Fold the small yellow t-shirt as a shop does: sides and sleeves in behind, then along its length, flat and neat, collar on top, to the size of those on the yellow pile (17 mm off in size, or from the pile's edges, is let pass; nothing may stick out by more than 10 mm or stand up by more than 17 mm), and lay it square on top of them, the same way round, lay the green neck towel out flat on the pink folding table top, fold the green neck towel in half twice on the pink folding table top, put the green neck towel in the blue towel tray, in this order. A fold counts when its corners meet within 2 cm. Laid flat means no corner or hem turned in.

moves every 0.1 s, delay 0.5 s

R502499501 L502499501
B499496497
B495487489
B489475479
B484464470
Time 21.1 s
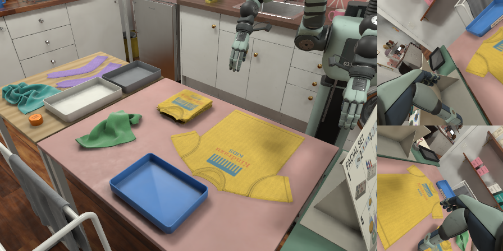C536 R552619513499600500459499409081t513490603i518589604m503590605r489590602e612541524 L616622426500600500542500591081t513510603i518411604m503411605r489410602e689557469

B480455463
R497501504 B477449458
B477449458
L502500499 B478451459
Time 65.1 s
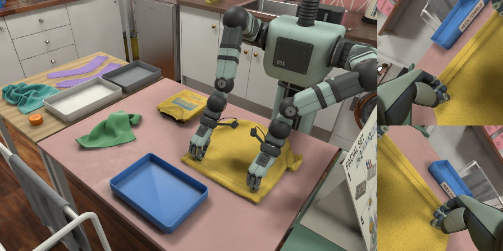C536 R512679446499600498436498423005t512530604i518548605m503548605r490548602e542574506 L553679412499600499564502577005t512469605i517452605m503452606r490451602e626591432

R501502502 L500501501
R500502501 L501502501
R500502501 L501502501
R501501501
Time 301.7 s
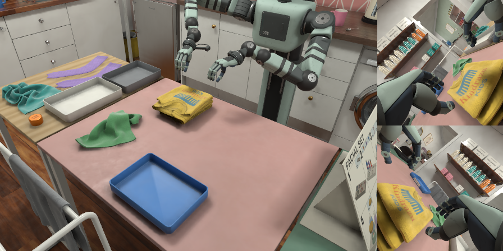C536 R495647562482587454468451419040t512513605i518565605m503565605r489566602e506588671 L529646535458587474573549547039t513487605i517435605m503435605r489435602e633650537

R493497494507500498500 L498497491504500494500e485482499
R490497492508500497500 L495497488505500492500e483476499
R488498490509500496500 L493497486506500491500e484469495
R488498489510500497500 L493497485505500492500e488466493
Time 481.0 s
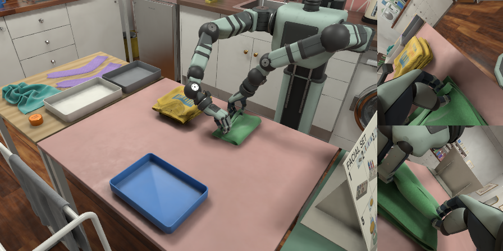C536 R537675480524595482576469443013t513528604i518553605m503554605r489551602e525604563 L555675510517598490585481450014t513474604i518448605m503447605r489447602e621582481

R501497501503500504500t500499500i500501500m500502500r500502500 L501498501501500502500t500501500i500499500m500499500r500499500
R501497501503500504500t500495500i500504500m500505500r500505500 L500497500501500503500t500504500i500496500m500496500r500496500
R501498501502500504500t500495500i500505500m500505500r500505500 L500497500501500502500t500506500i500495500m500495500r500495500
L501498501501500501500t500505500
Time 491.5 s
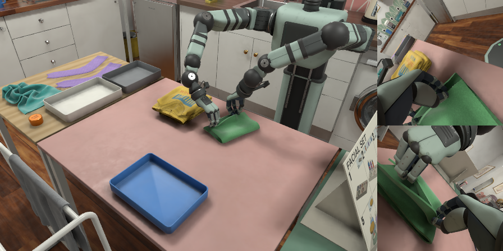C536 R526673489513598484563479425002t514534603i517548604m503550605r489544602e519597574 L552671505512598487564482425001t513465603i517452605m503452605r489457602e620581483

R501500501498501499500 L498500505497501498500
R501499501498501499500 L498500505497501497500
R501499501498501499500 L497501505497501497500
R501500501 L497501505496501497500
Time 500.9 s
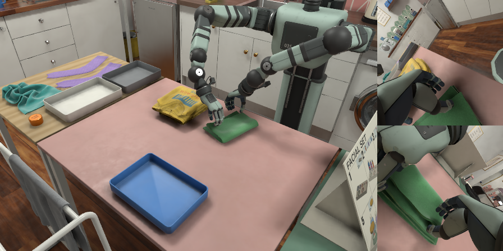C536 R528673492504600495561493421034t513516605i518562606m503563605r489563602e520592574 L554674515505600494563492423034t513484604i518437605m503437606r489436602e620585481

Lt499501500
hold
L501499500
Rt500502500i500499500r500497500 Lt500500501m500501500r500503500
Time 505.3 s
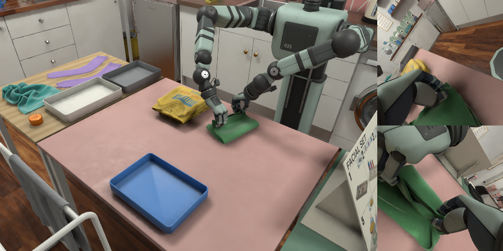C536 R533671488501600498562498421005t514533603i517551605m504551605r489546603e523588568 L558672509501600499562498422000t514464602i517450605m503452604r490455603e629584474

R503496498t500513495 L503497498
hold
Lm500504499
Rr500499499
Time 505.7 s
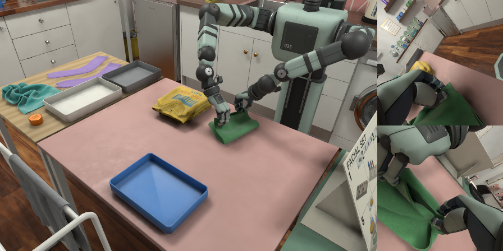C536 R534668486499600501562501421005t514533603i517550605m504551605r489546603e525586566 L560669507497600504562505422000t514464602i517450605m503452604r490455603e632584471

hold
Lt501490496i500509497
Rm500495499
R501501501
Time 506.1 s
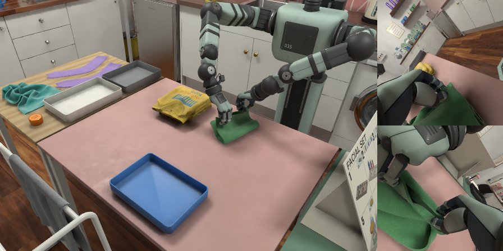C536 R535666485498600503562503421005t514533603i518550605m504551605r489546603e526585565 L561668506494600507562509422000t514463602i517450605m503452604r490456603e635585470

R499503503499500500500 Lt500489496r500501500
R498505505498500499500m500495498
R498505506498500498500
R498506506498500498500 Li499510496m500504498
R497507506498500499500 L501499500
R498507505498500499500
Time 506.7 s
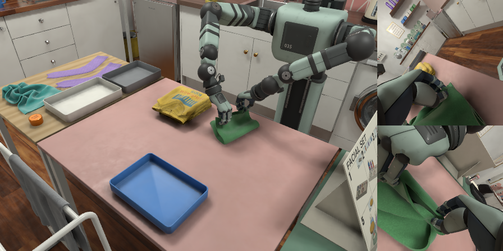C536 R535667485498600503562503422005t514532603i518550605m504551605r489545602e526585565 L560668506494600507562509422000t514464602i518451605m503453605r490456603e635585470

R498506505
R498506505498500499500
R499507504498500498500
R500508504
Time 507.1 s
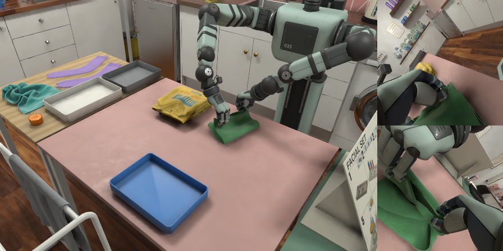C536 R533670487501600499562499421005t514532603i518550605m504550605r489545602e523588568 L560668506494600507562509422000t514463603i518450605m503453605r490456603e635585470

R500507504498500499500
R500507504
R499505503
R499503502
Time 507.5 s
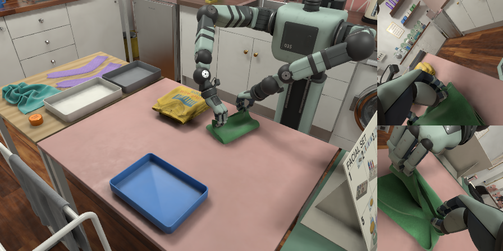C536 R532673489502600497562496421005t514533603i518550605m504550605r489545602e522590570 L560668506494600507562509422000t514463603i517450605m503453605r490456603e635585470

R499502503500500500500
R499501503t500512496
R499501503500500500500t499506498i499495498m500497499r500502500
R498501503t499496501i500501500m500502500r500507500 Lr500502499
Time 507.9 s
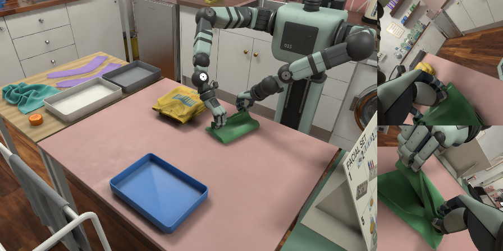C536 R532676490504600495562493422005t514533603i518550605m504550605r489545602e521592571 L560668506494600506562509422000t514463603i517450605m503453605r490456603e635585470

R498501504t498492501i500504500m500504500r500508500
Ri500503500m500502500
R499501503t498490500i500506500m500505500r500507500
R499501503t498495500i500503500m500502500r500503500
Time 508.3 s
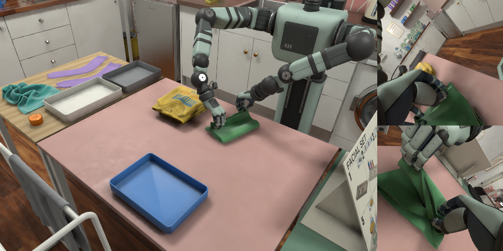C536 R531677491504600495562493422005t514532604i518550605m504551605r489545602e521593572 L560668506494600507562509422000t514463603i517450605m503453605r490455603e635585470

R499500503t499493500i500506500m500505500r500505500
R499500502t500499500i500503500m500502499r500502500
R499500502t501497500i500506500m499506499r500505500
R499500502t501499500m499503500
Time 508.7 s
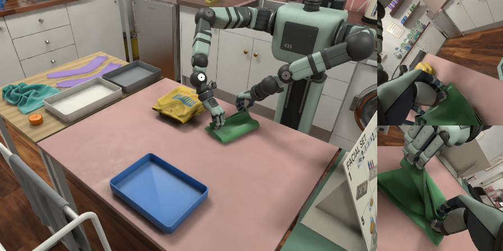C536 R530677492504600494562493422016t513526605i518554605m504554605r489553602e520593572 L560668506494600507562509422000t514463603i517450605m503453605r489456603e635585470

Rt500495500i499507500m499506500r500506500
R500499501t500496500i499506500m500505500
hold
Rm500503500
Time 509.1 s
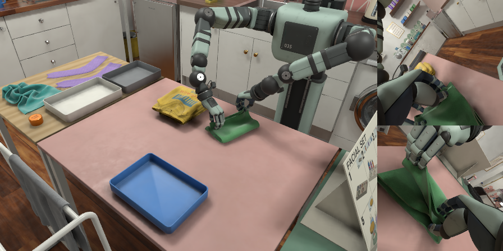C536 R530677493504600495562493422027t512520604i518559605m504559605r489558602e520593573 L560668506494600507562509422000t514463603i517450605m503453605r490456602e635585470

hold
Ri501500500m500501501
R502498500t500499500r500501500
R502495500i501499500m501499501
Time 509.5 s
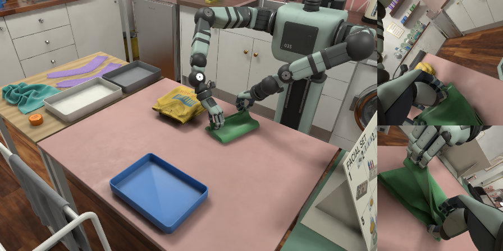C536 R529677494504600495562493422037t512516604i517566605m503565605r489563602e520593573 L560668506494600507562509422000t514463603i517450605m503453605r490456602e635585470

R503493500t500498500m501500500e500500500
R503491500i500499500m500499500e500500500
R503491500r500501500
R503491500
R502494500
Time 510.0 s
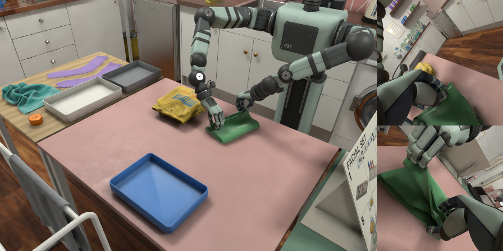C536 R529677493504600495562493422039t512515604i518567605m503567605r489564602e520592573 L560668506494600507562509422000t514463603i517450605m503453605r490457602e635585470

hold
hold
hold
R501500500499500499500t500502500i500499500m500499500r500499500
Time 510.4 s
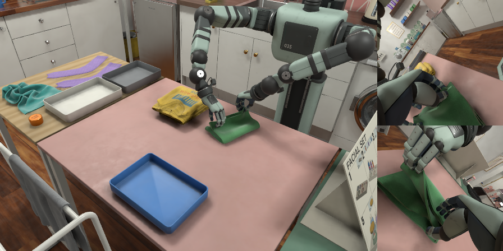C536 R530673493504600495562493422040t512514604i518566605m503566605r489565602e520591574 L560668506494600507562509422000t514463603i517450605m503453605r490457602e635585470

R501501499498500498500t501506500i500497500m500498500r500497500
R501502499497500498500t500502500m500497500
R501503500t500503500m500498500r500496500
R501502500499500499500t500508498i500495499m500496499
R502501499t500502500i500497500m500497500
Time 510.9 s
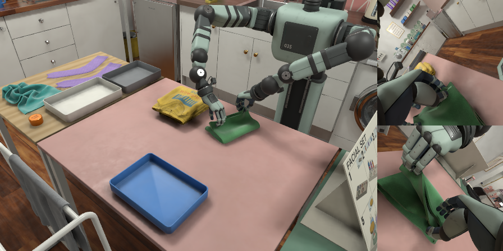C536 R530672493505600494562492422039t512514604i518566605m503565605r489565602e520591575 L560668506494600507562509422000t514463603i517450605m503453605r490457602e635585470

R502501499499500500500t500499500i499500500m500499500r500497500
R502501499t500502500i500499500m500499500r500495500
R502500499t500499500i500500501m500499500r500500501
R503500499t500503500i500496500m500495500r500498500
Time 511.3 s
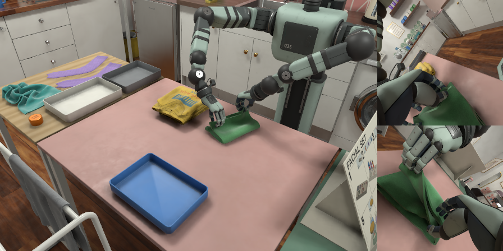C536 R530674493507599492562489422033t513517604i518563605m503563605r489562602e519592575 L560668506494600507562509422000t514463603i517450605m503453605r490457602e635585470

Rt500503500i500496500r500495500
R502500500t500505501i500494500m500495500
R502500499t500503500i500495500m500495500r500495500
Rt500503500i500495500m500495500r500495500
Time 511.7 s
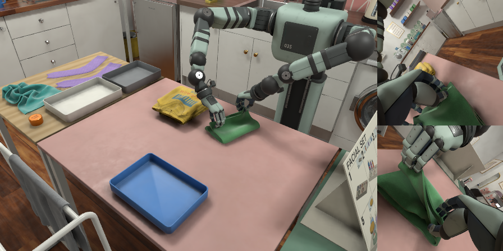C536 R530674492508599490562488422027t513521604i518560605m503560605r489558602e519593575 L560668506494600507562509422000t514463603i517450605m503453605r490457602e635585470

R502499499t500504500i500494500m500495500r500495500
Ri500495500m500495500r500495500
R502499500t500504500i500495500m500495500r500495500
Rt500505500i500494500m500495500r500495500
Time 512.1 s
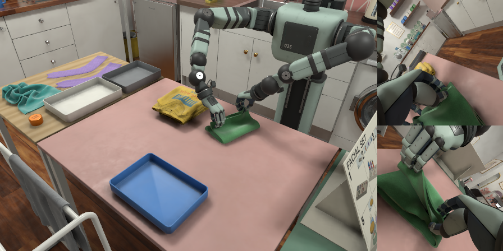C536 R531675491508599491562488422018t513524605i518555605m503555605r489553602e519594574 L560668506494600507562509422000t514463603i517450605m503453605r490457602e635585470

Rt500506500i500494500m500494500r500495500
Ri500493499m500494499r501495500
Rt500508499i500492498m500493499r501495500
Rt500504499i500492498m500493499r500495500
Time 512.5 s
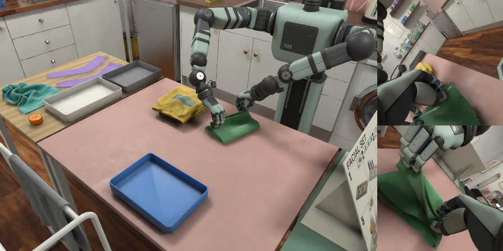C536 R531675491508599491562488422011t513527605i518550606m503549605r489548602e520594574 L560668506494600507562509422000t514463603i517450605m503453605r490457602e635585470

Rm501493499
Rt500512497i499495498m501496498
Rt501520494i498492497m501495496
Rt501527491i498489496m501493496
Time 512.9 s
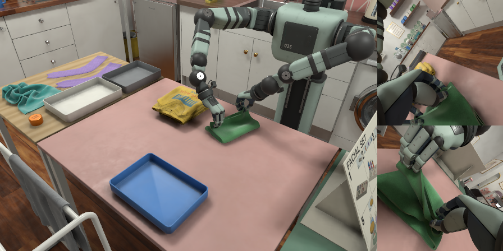C536 R531675491508599491562488422005t513528606i518546606m503545606r489542602e520594574 L560668506494600507562509422000t514463603i517450605m503453605r490457602e635585470

Rm501492496
Rt502525491
Ri500488495
hold
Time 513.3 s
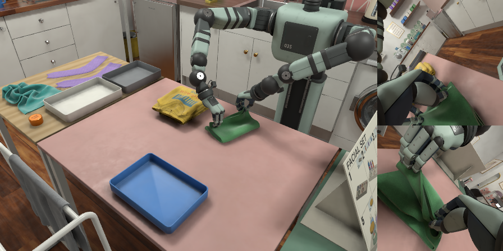C536 R531674491508599491562488422004t513526606i518542606m503543607r489538602e520594574 L560668506494600507562509422000t514463603i517450605m503453605r490457602e635585470

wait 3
R502497499501500501500
R503494498 L502499500501500500500
R504491497502500502500 L502498499501500501500
R505490496503500502500 L502498499501500501500
R505489495503500502500 L503498499502500501500
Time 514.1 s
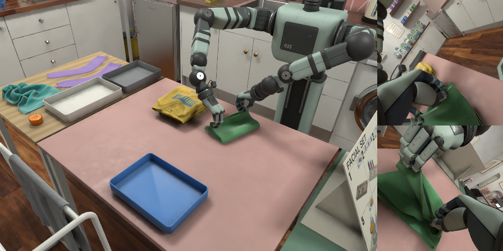C536 R531675491508599491561488422003t514529606i519544606m504545607r489538602e520594574 L560668506494600507562509422000t514463603i517450605m503453605r490457602e635585470

R505489495503500502500 L503498498502500502500
R505489494503500503500 L503497497502500502500
R506490494503500503500 L504497497502500502500
R506489494503500503500 L505497496503500502500
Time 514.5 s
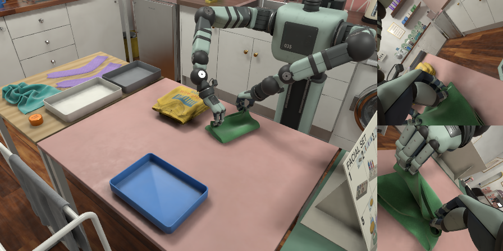C536 R532672490505600493562491422003t514529606i519543606m504545607r489538602e520592573 L560668506494600508562510422000t514463603i517450605m503453605r490457602e636585469

R506490494503500503500 L505496496503500502500
R506491493503500502500 L505496496503500503500
R505492494502500502500 L504496496503500503500
R505493495502500502500 L504496496502500502500
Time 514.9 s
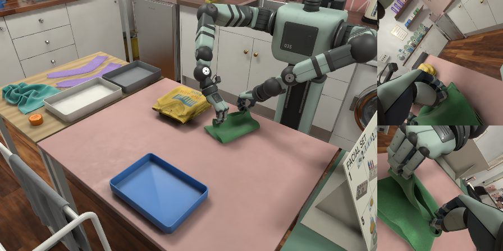C536 R533668487502600498562497421003t514529606i519543606m504545607r489538602e523587569 L561667505492599511561514422000t514463603i517450605m503453605r490457602e638586468

R504494497502500501500 L504497496502500502500
R503497498 L503498498
hold
R501499501
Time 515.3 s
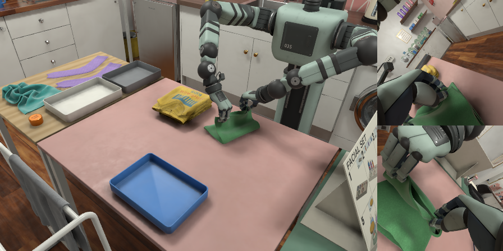C536 R536663484498600502562503421003t514528606i519543606m504544607r489538602e526583565 L563665503487598516561520423000t514463603i517450605m503453605r490457602e642587466

hold
hold
hold
R501500501
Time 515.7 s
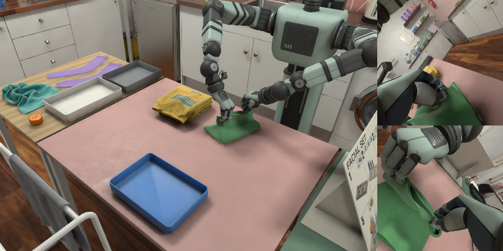C536 R537662483497600504562505421003t514528606i519543606m504544607r489538602e528582563 L564665502486597518560523423000t514463603i517450605m503453605r490457602e644587465

R500500502
hold
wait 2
R503497498500500501500 L503498499
R505494495501500501500 L504496496501500500500
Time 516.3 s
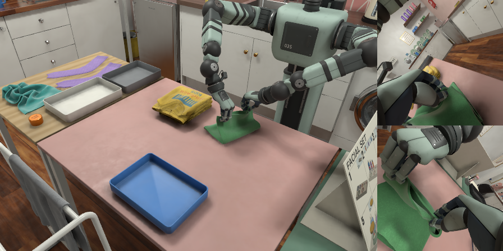C536 R537662483497600504562505421003t514528606i519543606m504544607r489538602e527582563 L564665502486597518560523423000t514463603i517450605m503453605r490457602e644587465

R506492494501500501500 L505496495501500501500
R507493494501500501500 L506496494501500501500
R507493493501501501500 L507496494501500501500
R507492493501501501500 L507496493501500501500
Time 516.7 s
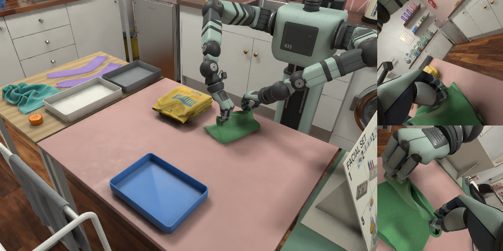C536 R537662483497600504562505421003t514528606i519543606m504544607r489538602e527582563 L564665502486597518560523423000t514463603i517450605m503453605r490457602e644587465

R507493492501500501500 L507497493501500501500e509505496
R508495491501500501500 L507498492501500501500
R509497491502501501500 L508498492502500501500
R509498490 L508499491
